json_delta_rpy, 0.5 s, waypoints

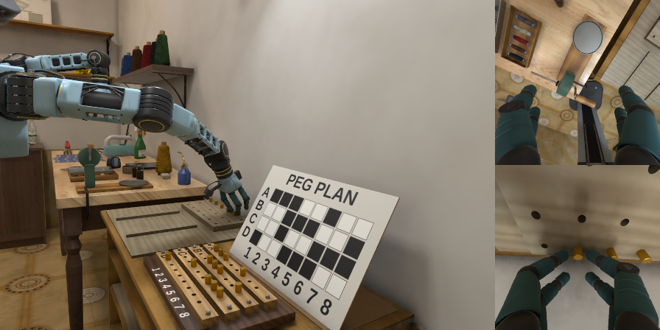R 627 -453 54, 41 -16 -90, 36 93 0, 23, tips 18 -20 131, 19 20 131, -19 20 131, -19 -20 131. L 480 111 340, 0 0 -100, 0 -100 0, 112, tips 19 66 131, 19 -66 131, -19 -66 131, -19 66 131. Base. Camera -326 -1101 383, 83 54 -15, 55 -84 4

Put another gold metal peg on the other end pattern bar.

{"right": {"position": {"x": 0.0, "y": 0.0, "z": -4.0}, "grip": 0.10, "thumb": {"thumb_x": 0.0, "thumb_y": 6.0, "thumb_z": 0.0}, "index": {"index_x": 0.0, "index_y": -6.0, "index_z": 0.0}, "middle": {"middle_x": 0.0, "middle_y": -5.0, "middle_z": 0.0}, "ring": {"ring_x": 0.0, "ring_y": 5.0, "ring_z": 0.0}}, "left": {"position": {"x": 0.5, "y": 0.3, "z": 0.1}, "rotation": {"roll": -0.1, "pitch": -0.1, "yaw": 0.0}}, "base": {"forward": -0.2, "left": -0.1, "turn_left": 0.0}}
